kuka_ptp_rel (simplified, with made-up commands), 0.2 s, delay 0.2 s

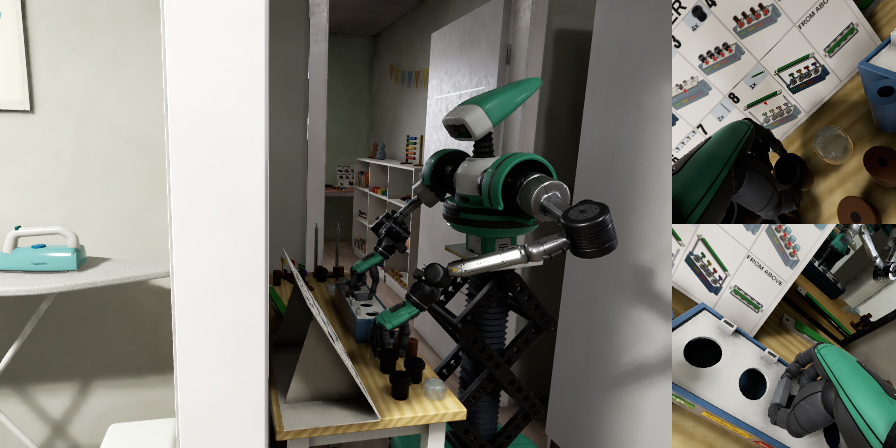R joints 44 25 -72 117 10 -95 77, 402 6 79, 0 1 -100, 100 -6 0, 18, tips 15 26 124, 15 74 125, 6 45 62, -10 43 56, -22 42 51. L joints 28 82 -53 116 43 -37 42, 438 325 49, 0 1 -100, -99 17 0, 27, tips 15 -17 124, 16 -75 125, 6 -43 69, -10 -40 62, -21 -40 55. Torso joints 289. Base. Camera 826 1310 549, -24 -95 -18, -97 24 3

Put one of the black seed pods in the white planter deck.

R: PTP_REL {A1 0.07, A2 0.01, A3 0.14, A4 0.30, A5 0.11, A6 -0.31, A7 -0.06}
R: GRIP(21.5)
R: SET_thumb({thumb_x 0.0, thumb_y -1.2, thumb_z 0.0})
R: SET_index({index_x -0.3, index_y 2.1, index_z -0.1})
L: PTP_REL {A1 1.77, A2 1.89, A3 1.26, A4 3.39, A5 4.04, A6 -2.08, A7 -2.74}
L: GRIP(12.1)
L: SET_middle({middle_x 0.0, middle_y 0.0, middle_z -1.7})
L: SET_ring({ring_x 0.1, ring_y -0.8, ring_z -1.3})
L: SET_little({little_x -0.3, little_y -0.7, little_z -1.0})
